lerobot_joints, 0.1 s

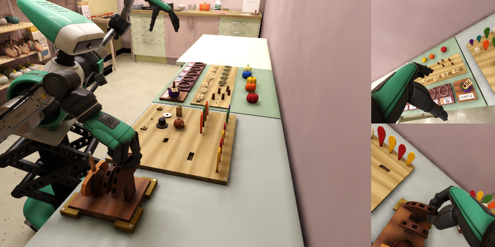R joints 136 100 -80 107 82 -89 20, 466 -516 127, 1 -1 -100, 96 -27 1, 10, tips 14 34 124, 24 59 125, 6 60 125, -10 43 56, -22 42 51. L joints 155 47 -81 91 95 -104 45, 519 197 312, 0 0 -100, -100 0 0, 96, tips 15 12 123, 21 -106 124, 4 -106 125, -13 -107 122, -28 -104 102. Torso joints 85. Base. Camera 600 -956 502, 2 86 -52, 100 -1 2
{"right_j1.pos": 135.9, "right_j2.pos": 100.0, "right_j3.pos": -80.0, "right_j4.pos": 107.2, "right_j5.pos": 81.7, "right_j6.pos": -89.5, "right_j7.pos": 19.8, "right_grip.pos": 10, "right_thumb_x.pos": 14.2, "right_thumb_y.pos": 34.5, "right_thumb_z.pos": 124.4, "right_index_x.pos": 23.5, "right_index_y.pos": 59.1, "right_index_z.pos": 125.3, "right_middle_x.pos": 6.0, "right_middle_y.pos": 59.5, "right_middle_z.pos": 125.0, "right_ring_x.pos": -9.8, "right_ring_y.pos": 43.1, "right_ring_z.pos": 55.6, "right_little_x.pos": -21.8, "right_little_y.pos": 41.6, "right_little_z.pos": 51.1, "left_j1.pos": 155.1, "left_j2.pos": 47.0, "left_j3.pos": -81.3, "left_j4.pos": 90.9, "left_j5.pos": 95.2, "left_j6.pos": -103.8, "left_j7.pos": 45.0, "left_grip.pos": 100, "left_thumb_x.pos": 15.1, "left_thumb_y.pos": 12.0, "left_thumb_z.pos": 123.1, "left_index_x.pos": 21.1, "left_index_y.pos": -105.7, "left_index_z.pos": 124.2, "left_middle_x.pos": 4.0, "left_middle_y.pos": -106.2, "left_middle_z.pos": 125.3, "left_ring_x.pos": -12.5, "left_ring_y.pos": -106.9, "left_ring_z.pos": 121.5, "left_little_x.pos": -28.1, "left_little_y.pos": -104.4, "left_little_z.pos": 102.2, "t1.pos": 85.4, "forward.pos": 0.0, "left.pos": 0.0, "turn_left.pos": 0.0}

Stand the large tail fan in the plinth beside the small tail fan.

{"right_j1.pos": 135.7, "right_j2.pos": 100.2, "right_j3.pos": -80.2, "right_j4.pos": 107.4, "right_j5.pos": 81.7, "right_j6.pos": -89.1, "right_j7.pos": 20.0, "right_grip.pos": 0, "right_thumb_x.pos": 16.7, "right_thumb_y.pos": 53.1, "right_thumb_z.pos": 117.8, "right_index_x.pos": 22.0, "right_index_y.pos": 50.1, "right_index_z.pos": 122.1, "right_middle_x.pos": 5.6, "right_middle_y.pos": 51.6, "right_middle_z.pos": 121.6, "right_ring_x.pos": -10.0, "right_ring_y.pos": 42.5, "right_ring_z.pos": 55.8, "right_little_x.pos": -21.3, "right_little_y.pos": 41.2, "right_little_z.pos": 51.5, "left_j1.pos": 155.1, "left_j2.pos": 46.9, "left_j3.pos": -81.3, "left_j4.pos": 90.8, "left_j5.pos": 95.2, "left_j6.pos": -103.8, "left_j7.pos": 45.0, "left_grip.pos": 100, "left_thumb_x.pos": 15.1, "left_thumb_y.pos": 12.0, "left_thumb_z.pos": 123.1, "left_index_x.pos": 21.1, "left_index_y.pos": -105.7, "left_index_z.pos": 124.2, "left_middle_x.pos": 4.0, "left_middle_y.pos": -106.2, "left_middle_z.pos": 125.3, "left_ring_x.pos": -12.5, "left_ring_y.pos": -106.9, "left_ring_z.pos": 121.5, "left_little_x.pos": -28.1, "left_little_y.pos": -104.4, "left_little_z.pos": 102.2, "t1.pos": 85.1, "forward.pos": 0.0, "left.pos": 0.1, "turn_left.pos": 0.0}
